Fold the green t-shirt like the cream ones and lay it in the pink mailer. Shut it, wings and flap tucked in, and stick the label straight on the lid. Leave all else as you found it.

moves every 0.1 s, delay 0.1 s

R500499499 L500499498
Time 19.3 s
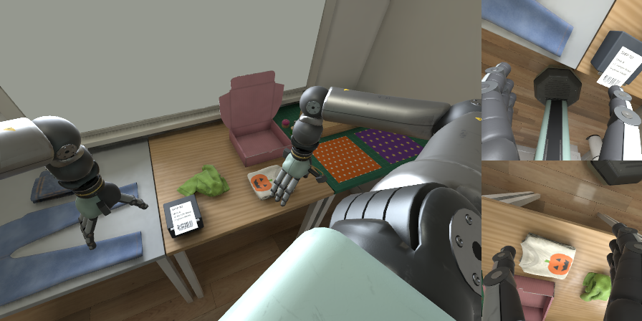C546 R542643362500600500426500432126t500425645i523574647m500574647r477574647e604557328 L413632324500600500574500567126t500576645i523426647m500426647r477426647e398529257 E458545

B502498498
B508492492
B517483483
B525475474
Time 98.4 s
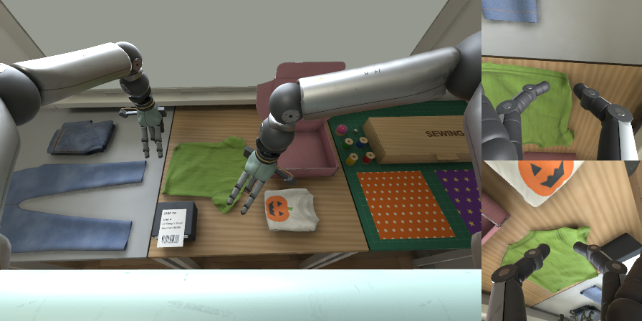C558 R508645324484599499449491414031t500475645i523602629m500524647r477603629e586543318 L422655381500600500499500600032t500525644i523397629m500476647r477398629e404553315 E500557

R524499499502492497500
R522499499501493497500e511494495
R514499499501496498500e503493498
R505499499500498499500e500496500
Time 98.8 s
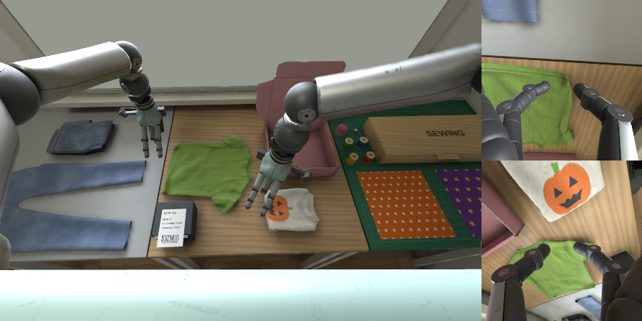C558 R520645324490599500460496408031t500475645i523602629m500524647r477603629e592539316 L422654381500600500499500600032t500525644i523397629m500476647r477398629e404553315 E500557

Re498500501
hold
hold
hold
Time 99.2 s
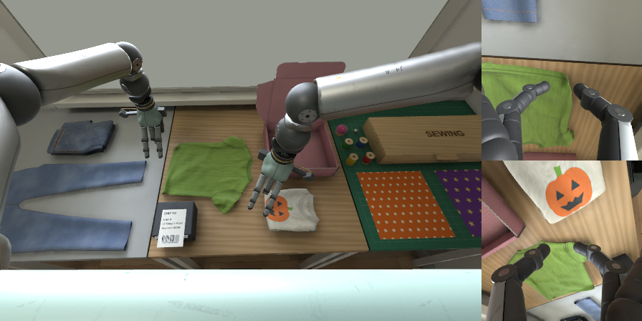C558 R520645324490600499461496408031t500475645i523602629m500524647r477603629e593539316 L422655381500600500499500600032t500525644i523397629m500476647r477398629e404554315 E500557

B503498503
B512493513
B525486527
B535481537
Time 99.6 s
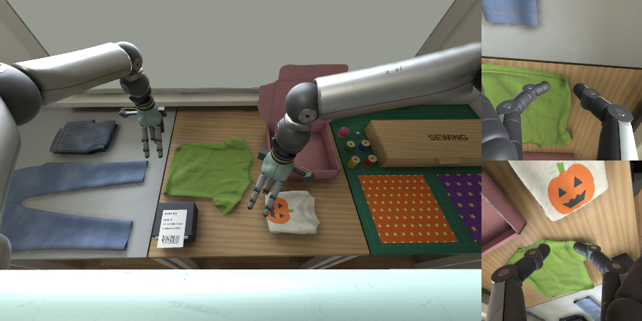C557 R520645325490600500461496408031t500475645i523602629m500524647r477603629e593539315 L422655382501600501499499600032t500525644i523397629m500476647r477398629e405554317 E500557

B538479540
B535480537
B528484530
B515492516
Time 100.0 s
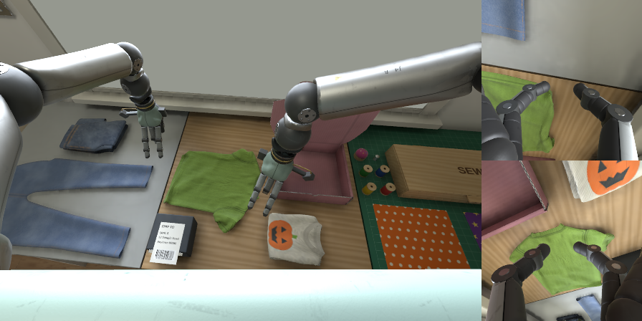C558 R520646324490599499461495408031t500475645i523602629m500524647r477603629e592539311 L422656380500600500499500600032t500525644i523397629m500476647r477398629e404554313 E500557

hold
hold
hold
hold
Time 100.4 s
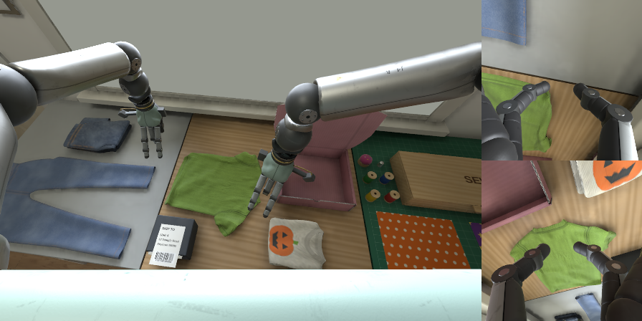C558 R520645324490600500461496408031t500475645i523602629m500524647r477603629e593539316 L422655381501600501499499600032t500525644i523397629m500476647r477398629e404553315 E500557

hold
hold
hold
hold
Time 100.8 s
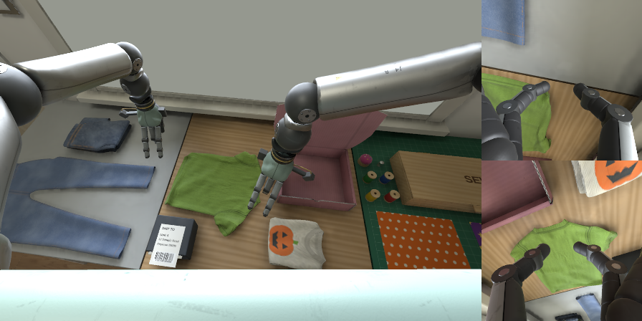C558 R520645324490600499461495408031t500475645i523602629m500524647r477603629e592539315 L422656380500600500499500600032t500525644i523397629m500476647r477398629e404554314 E500557

hold
R499499500t500499500m500501500 L501499498t500501500
R496501508500499500500t500498500m500502500 L506500498499501500500m500501500
R492503515499497499500 L512501496499503500500t500497499i500502501m500506498r500501501
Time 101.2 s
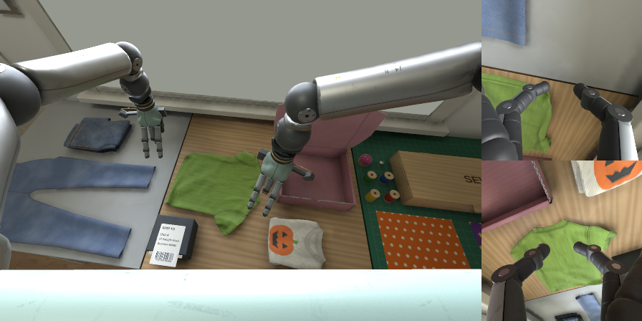C558 R520645325490600500461496408032t500474645i523602629m500524647r477603629e592539316 L422655381500600500499500600032t500526644i523397629m500476647r477398629e404553315 E500557

R490504519499496499500m500501500 L514501495499504500500t500500501i500499500m500501500r500499500
R489504520499496499500 L514502495499504500500t500499500i500499500m500502500
R489505521500497498500 L514503495498504501500t500494499i500502502m500508498r500503503
R489506522500496498500 L515504494498504501500t500500501i500500501m500499500r500501500
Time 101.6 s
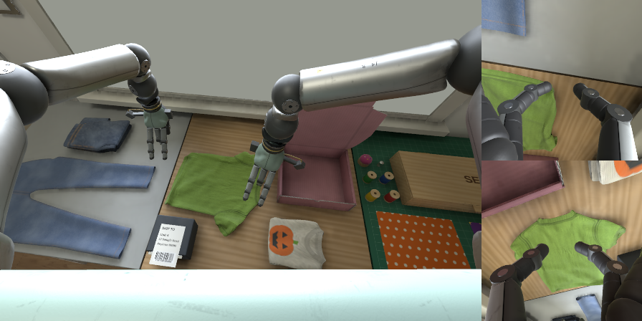C558 R515647333492600497466495406035t500473645i523602629m500525647r477603629e586540318 L428656379500600498504502600028t500525645i523397628m500479646r477397629e407554316 E500557

R489508524499495498500 L516505494498504500500t500500501i500499499r500499499
R490509526499495498500 L516506494498505500500i500497498
R490510527499495499500 L516507494498505500500m500498501r500496496
R492511527499495499500 L516508494498505500500r500497497
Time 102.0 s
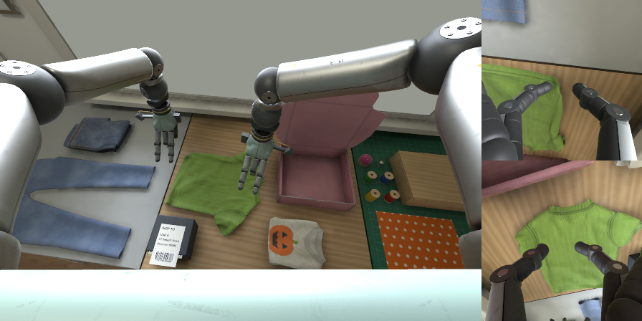C558 R510651345495600495473494404035t500473645i523602629m500525647r477603629e575542321 L435659377499600495511505599028t500524645i523397629m500478646r477400631e412555318 E500557

R494512527500495498500 L515508494498505500500
R495512526500496498500 L514508494498505501500r500497497
R497512526500497499500 L512509495499503501500
R499513524500498499500 L512510495499502500500
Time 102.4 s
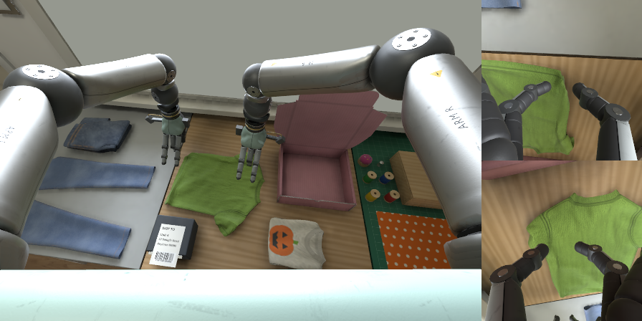C558 R507657357498600493479493402035t500473645i523602629m500525647r477603629e562546323 L441663375498600492518508598028t500524645i523398630m500478647r477400631e418558319 E500557

R499514523 L510511495
R499514521 L509511495
R501514519 L508511495
R501513518 L507511495
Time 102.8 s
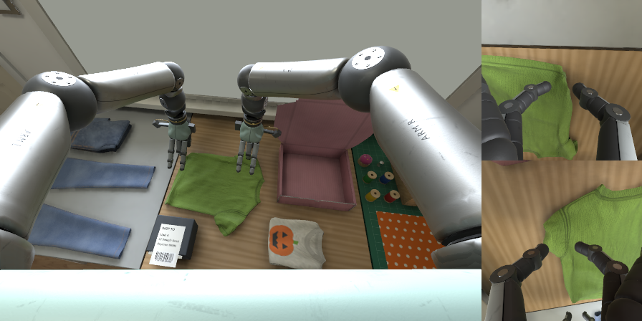C558 R507664367499600493480493402035t500473645i523602629m500525647r477603629e552552322 L445669374498600491519509598028t500524645i523398630m500478647r477400631e422561319 E500557

R502512517 L506511496
R502512513 L505510497
R502510507 L503508497
R501507501 L501506497
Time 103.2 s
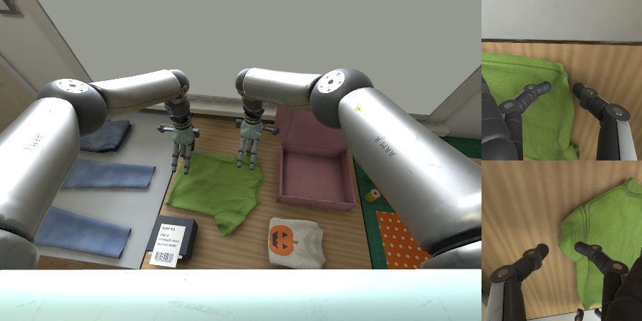C558 R507670374499600493480492402035t500473645i523602629m500525647r477603629e541560320 L447674373498600491519509598028t500524645i523398630m500478647r477400631e425565319 E500557

R501506498 L500504498
R502508498 L501505498
R502510498 L501506498
R501510498 L500506498
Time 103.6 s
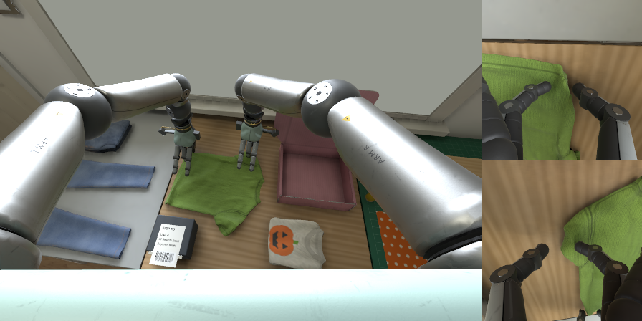C558 R507673375499600493480493402035t500473645i523602629m500525647r477603629e538564319 L447677373498600491520509598028t500524645i523398630m500478647r477400631e426567319 E500557

R501509497 L500505498
R501509497 L500504498
R501507497 L500504497
R501506498 Lt500501500
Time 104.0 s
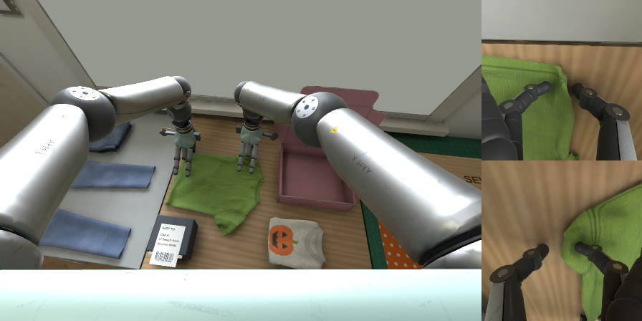C558 R507678375499600493480493402035t500473645i523602629m500525647r477603629e534569317 L447678374498600492519508598027t500523645i523398630m500478647r477400631e428568319 E500557

hold
Lt500502501
hold
R501499497 Lt500503501
Rt500501500m500498500 Lt500501501m500502500r500498498
R501500497m500497500 Lt500499500m500504499
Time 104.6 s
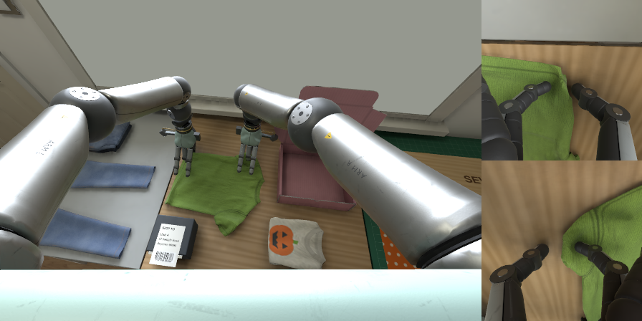C558 R507679375499600493480493402035t500473645i523602629m500525647r477603629e533571316 L447678374499600492520508598026t500522644i523398630m500478647r477400631e427568319 E500557

R501500496t500505499i500497503m500492498r500497503 L500502495t500496499i500501501m500509497r500500499
R501500495t500510498i500494505m500486496r500494505 L500502494t500492498i500505504m500514495r500503502
R501500494i500494505m500487496r500494505 L499502494t500488497i500507506m500517494r500505504
R501500494t500511497i500494505m500487496r500494505 L499501494i500507505r500505503
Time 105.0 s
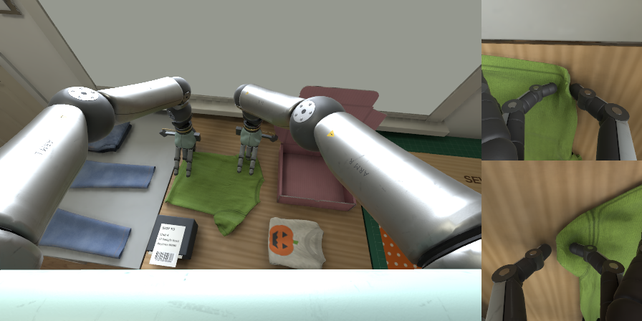C558 R507679375499600493480493402024t500476644i523600631m500518645r477600631e534571316 L447679373499600492520508598016t500520643i523400632m500486644r477404634e427568319 E500557

R501499495t500507498i500494505m500493498r500494505 Lt500491498i500506505m500509497r500503502
R501498495t500509498i500493505m500490497r500493505 L500499496t500493498i500507505m500507498r500502501
Rt500508499i500493505r500493505 L500499495i500507504
R501499495t500507499i500494504m500493498r500493504 Lt500492498i500505503m500508498r500498499
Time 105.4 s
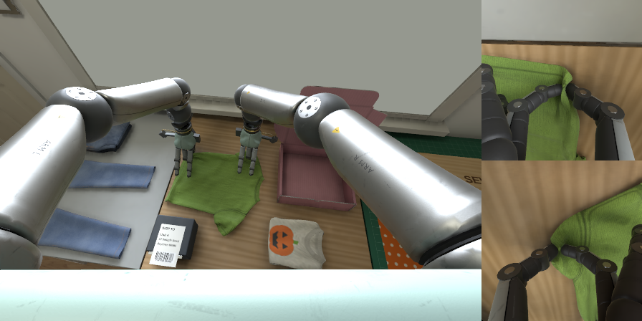C558 R507680373499600493480493402001t500487642i523591638m500506642r477592638e536570317 L447679372498600491520509598000t500513642i523409639m500494642r477414642e426568319 E500557

Rt500507498i500494503m500492497r500494504 L499499496i500504502m500508497
R501499495t500508498i500496502m500490497r500495503 Li500505503m500509497
Ri500496502r500496502 L500500496t500491497
R501499495i500495502r500498501 L500500496i500504502m500510496
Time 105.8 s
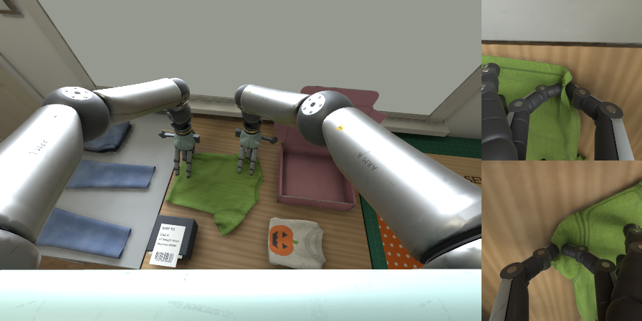C558 R506680372499600493480493402001t500488643i523585642m500506643r477585642e537569317 L447679371498600491520509598000t500512643i523416642m500494643r477412641e425568318 E500557

R501499495t500509496m500489495r500498501 L500500496t500490497
R501499495t500510496i500496502m500488495r500498501 L500500496
R501499495i500497501 L500500496t500490496i500502501m500511495
L500501496i500502501m500512495
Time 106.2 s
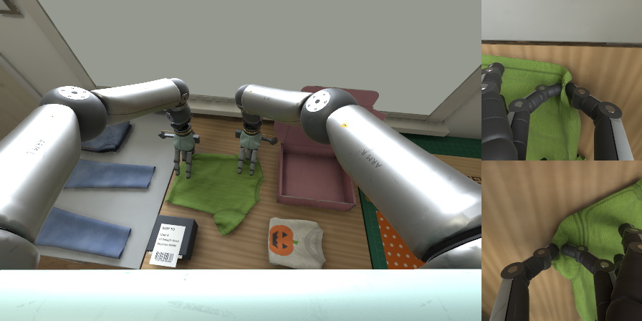C558 R506680371499600493480493402001t500488643i523580644m500506643r477582644e538568318 L447679371498600491520509598000t500512644i523419644m500494643r477411640e424568318 E500557

Rr500498501 Lt500490496
R501499498
Li500501500
hold
Li500501500
Li500501500
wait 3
R502499497
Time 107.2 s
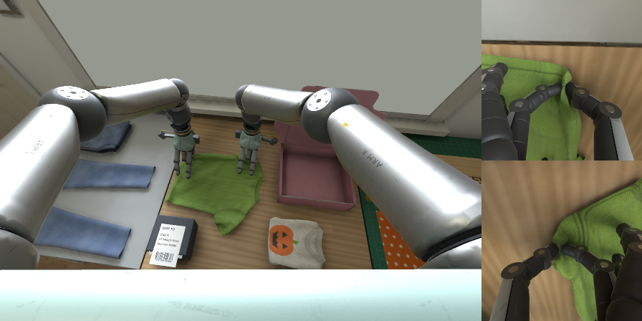C558 R506679371499600493480493402001t500488644i523578645m500506644r477580645e539568318 L447679371498600492520509598000t500512644i523423645m500494643r477411640e423568318 E500557

hold
hold
hold
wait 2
R501493497 L500498497
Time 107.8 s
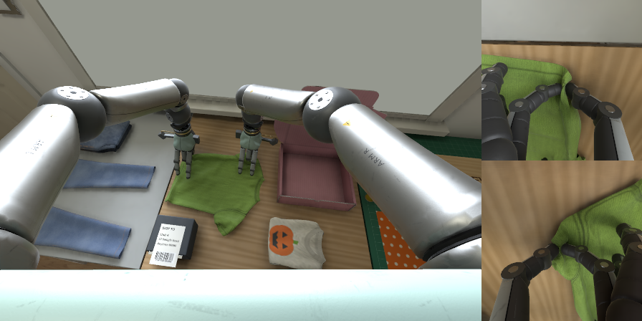C558 R507679371499600493480493402001t500488644i523578645m500506644r477580645e539568318 L447679371498600492520509598000t500512644i523423645m500494643r477411640e423568318 E500557

R501487497 L500495497
R501485496499500500500 L500492498
R500486495 L500491497t500489496
R500486495499500501500 L500492496
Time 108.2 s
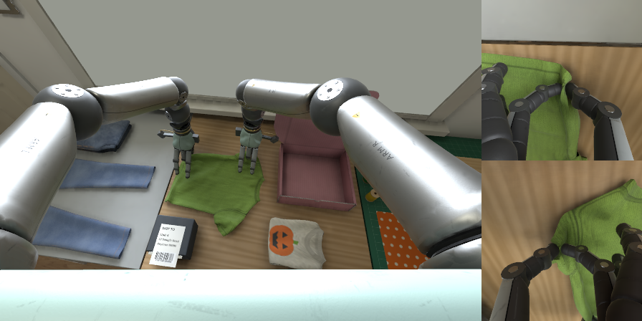C558 R506675370499600492480492402001t500488644i523578645m500506644r477580645e542564319 L447677370498600491519509598000t500512644i523423645m500494644r477411640e422567318 E500557

R500487493 L500492497m500513494
R500487492499500500500 L500492497t500489495
R500487492498500500500 L500492497499500500500
R499487491 L500493496
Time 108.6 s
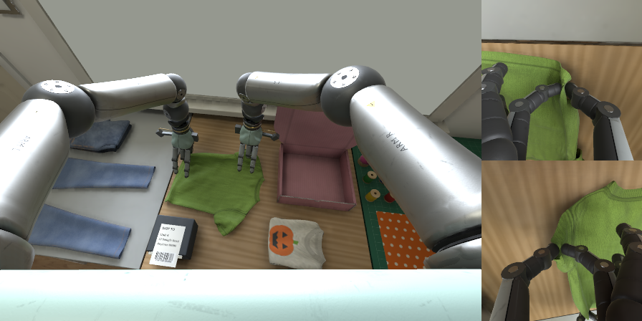C558 R506670368498600491480491402001t500488644i523578645m500506644r477580645e546560321 L446674369498600491519509598000t500511644i523423645m500494644r477411640e420565318 E500557

R499487489 L500494495
R499488485 L500494493
R497487483 L500493492
R498489481 L499494492
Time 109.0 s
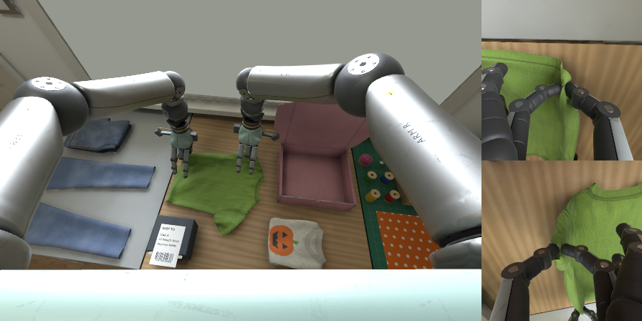C558 R505664363498599490480490402001t500488644i523578645m500506644r477580645e551555322 L446671367498599490520510598000t500511644i523423645m500494644r477411640e418563318 E500557

R497492481 L499496492
R497495481 L499497492
R497499481 L499498491
R497503481 L498500491
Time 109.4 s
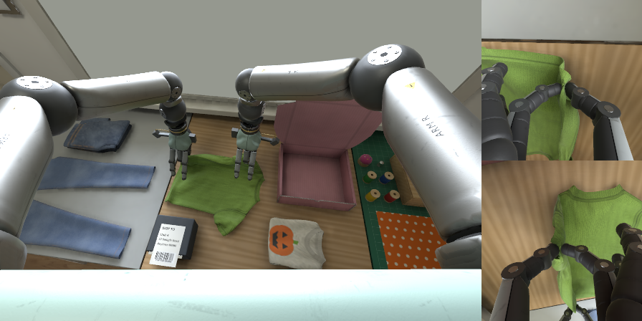C558 R504661355498600490480490402001t500488644i523578645m500506644r477580645e556552323 L446670364498600490520510598000t500511644i523423645m500494644r477411640e414562317 E500557

R497506482 L498502491
R497508483 L499503491
R498509485 L499502491
R498509486 L499502492
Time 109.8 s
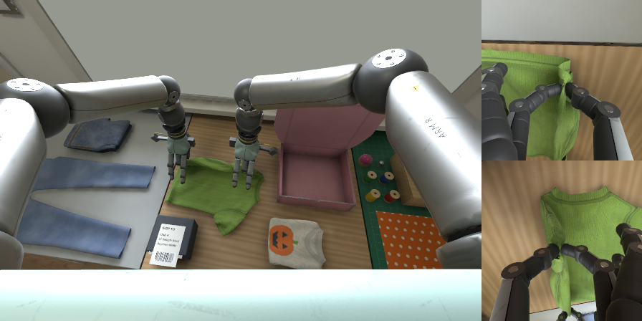C558 R502664348498599490480490402001t500488644i523578645m500506644r477580645e559554323 L445671361498599490520510598000t500511644i523423645m500494644r477411640e410562316 E500557

R499510488 L500503493
R499510490 L500503494
R500510491 L500503494
R499510492 L499503495
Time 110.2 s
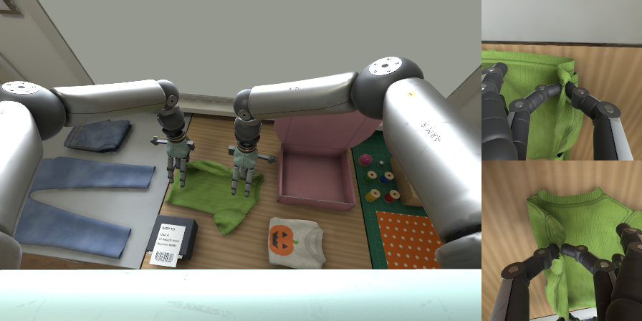C558 R501669344498599490480490402001t500488644i523578645m500506644r477580645e559557322 L444673358498599490519510598000t500511644i523423645m500494644r477411640e408563315 E500557

R499510493 L499503495
R500510494 L500503496
R500510495 L500503496
R500506496
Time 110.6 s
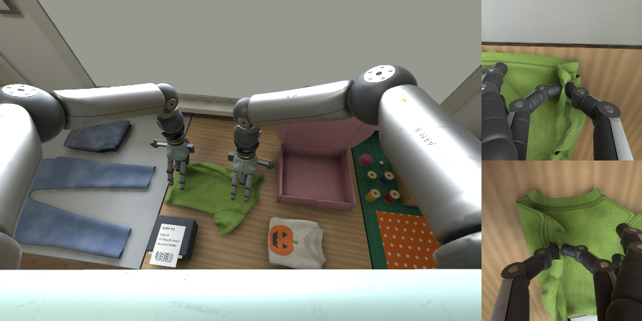C558 R501674341498599490480490402001t500488644i523578645m500506644r477580645e559560322 L444675357498599490519510598000t500511644i523423645m500494644r477411640e408564314 E500557

hold
R501499499 L501499499
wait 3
R501499500
hold
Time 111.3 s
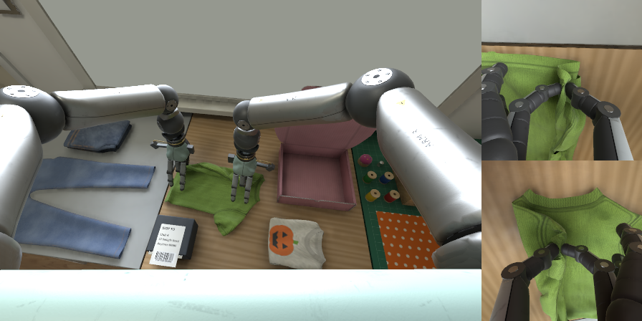C558 R501675341498599490481490402001t500488644i523578645m500506644r477580645e558561322 L444675357498599490519510598000t500511644i523423645m500494644r477411640e408564314 E500557

R500499500
hold
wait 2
R501500498t500509496i500502499m500489495r500502499 L500499498t500490496i500497499m500512495r500499499
R501500497t500505499i500512494m500496499r500511494 L500499497t500495498i500489495m500505499r500496497
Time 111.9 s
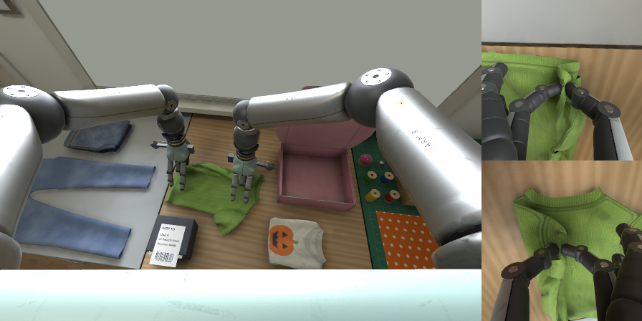C558 R501675341498599490481490402001t500488644i523578645m500506644r477580645e558561322 L444675357498599490520510598000t500511644i523423645m500494644r477411640e408564314 E500557

R500500496t500499501i500516491m500504502r500514492 Lt500501500i500480488m500497502r500489492
R500499496t500496501i500519488m500508503r500518487 L500500497t500503501i500482488m500493503r500488491
R500499496t500494501i500515489m500510503 Lt500506500i500487491m500491502
R501500497t500497501i500509493m500505502 L501500497t500503500i500492493m500495501r500496497
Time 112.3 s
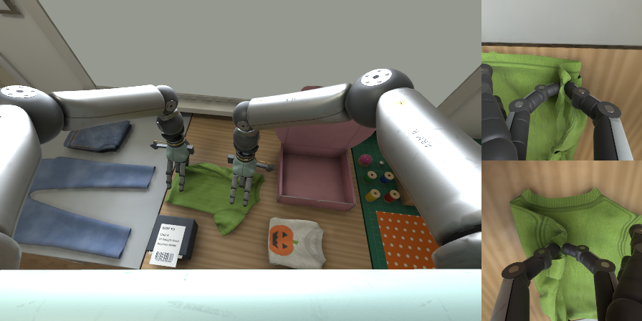C558 R501675340498599490481490402003t500487644i523590638m500508645r477592638e558561322 L444675356498599490520510598002t500512644i523408638m500492645r477407638e407564314 E500557

R500500497t500496500i500505496m500505500r500507494 L501499497t500505500m500495500r500496497
R500500497t500499500m500501500 L500499497t500502500m500499500r500496496
R500499496t500496500m500504500r500504496 L500499497t500505500m500496500
Rt500498500m500501500e499498500 Lt500502500i500499500m500498500r500496496
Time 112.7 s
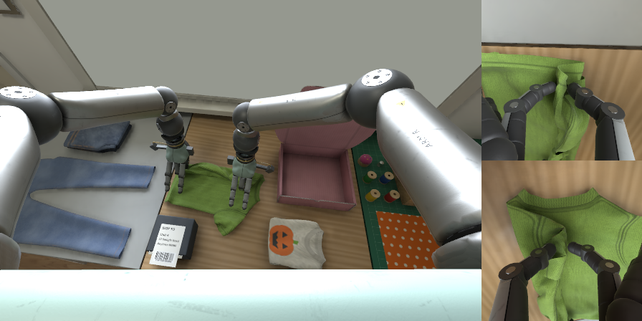C558 R500675339498599490481490402016t500483645i523603629m500516647r477601630e559561322 L444676355498599490519510598015t500517645i523398629m500484647r477401632e406564314 E500557

R501500497t500495500m500504500 L501500497t500505500m500495500r500498498
R500499496t500494500m500505500 L500499497t500505500m500495500
R500493496 L500492497
R500486497 L500485497r500498498
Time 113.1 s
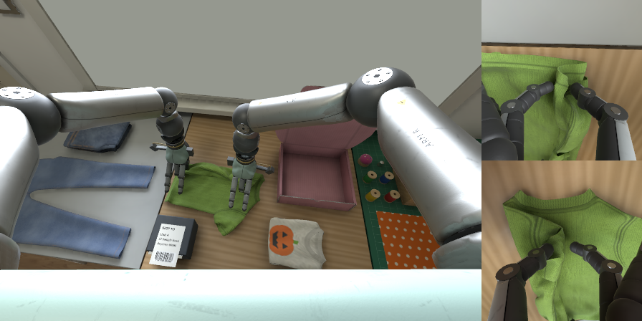C558 R500675338498599490481490402023t500479645i523603629m500520647r477602629e559561322 L444676354498599490520510598023t500521645i523397629m500480647r477402634e406564314 E500557

R500483497 L500482497
R501483496 L500483496
R501483495501499500500 L499484495501503500500
R501483492 L498485494501507500500
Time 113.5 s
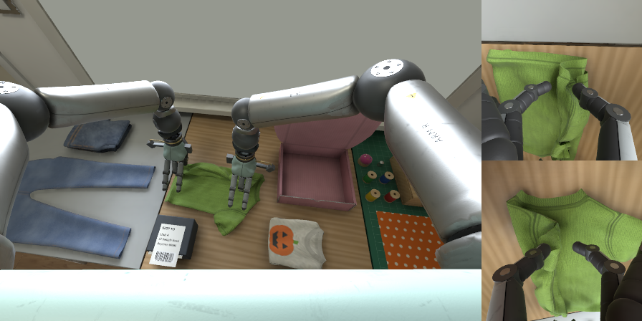C558 R500669337498600490481490402029t500475645i523603629m500523647r477603629e561557322 L444669353499600490520510598028t500524645i523397629m500478647r477404635e403561313 E500557

R502483489501499500500 L496486494501509500500e494488499
R503483488501499500500 L494486494501509500500
R505483486501499500500 L492486493501509500500
R507483483501499500500 L490487493501510500500
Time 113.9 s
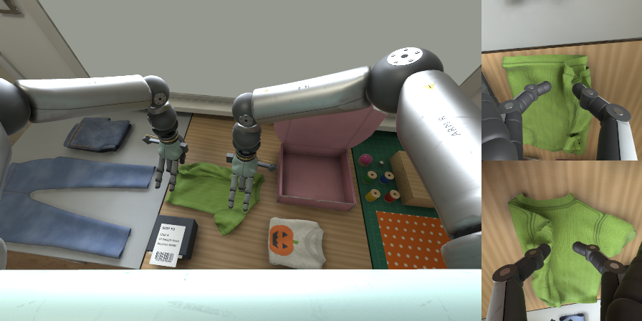C558 R501662333498600492482492402029t500475645i523603629m500523647r477603629e564552323 L442663351498600492531508595028t500524645i523397629m500478647r477405635e399556312 E500557

R508486481501499500500e509488500 L488490493501509499500
R508488481501498500500e508490500 L488491494501509499500
R508489481 L488493494501508500500
R509491481501499499500 L488495493501507500500
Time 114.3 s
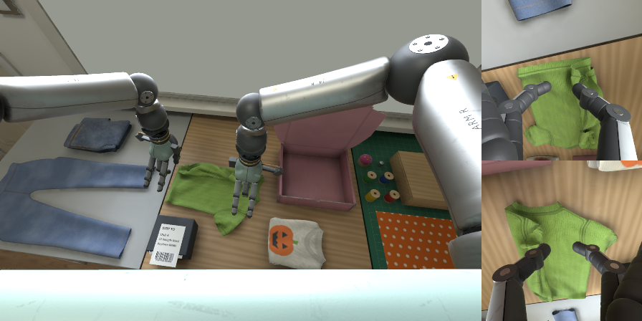C558 R504656326499600494484494401029t500475645i523603629m500523647r477603629e569548322 L437659349498600494544506590028t500524645i523397629m500478647r477405635e392552308 E500557

R508493482 L488496494501506500500
R508494483 L489498495501506500500
R505496489 L494499496
L499499498500501500500
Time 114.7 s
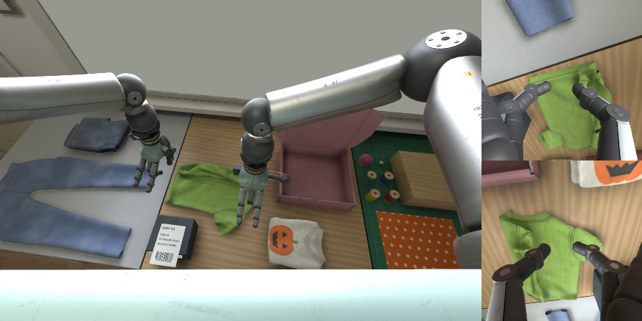C558 R507653319499600495485495401029t500475645i523603629m500523647r477603629e573546322 L432658347497600496552505586028t500524645i523397629m500478647r477405635e387551305 E500557

R501500499500499500500
R501500499
hold
hold
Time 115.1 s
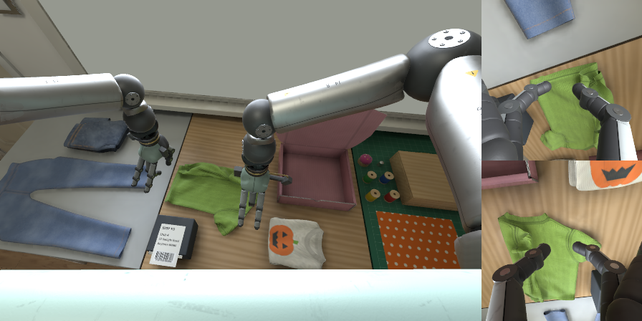C558 R508653318500600495486495401029t500475645i523603629m500523647r477603629e573546322 L431658346497600496553505584028t500524645i523397629m500478647r477405635e387550305 E500557

hold
R500499498
hold
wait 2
R498503508500501500500t500501500m500499500
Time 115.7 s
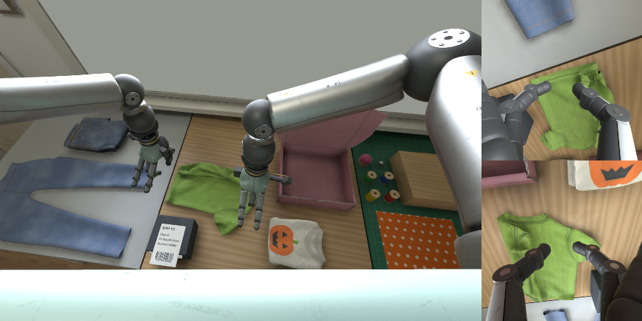C558 R508652317500600495486495401029t500475645i523603629m500523647r477603629e573546322 L431658346497600496553505584028t500524645i523397629m500478647r477405635e387550305 E500557

R495507518499501501500
R493509525499501501500
R492510528499501500500
R491511530499502500500
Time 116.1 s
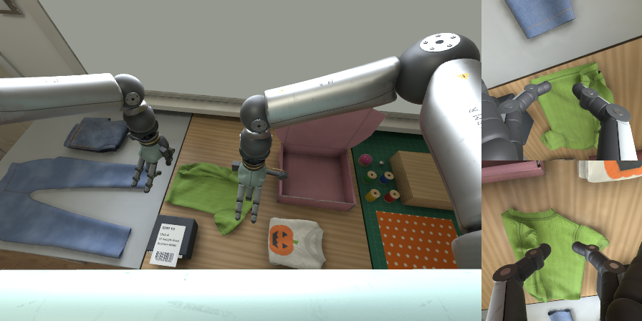C558 R505655324499600494485494401028t500476645i523603629m500522647r477603629e571548322 L431658346497600496553505584028t500524645i523397629m500478647r477405635e387550305 E500557

R491511531499502500500
R492511530499502501500
R492510527
R493509525500501500500
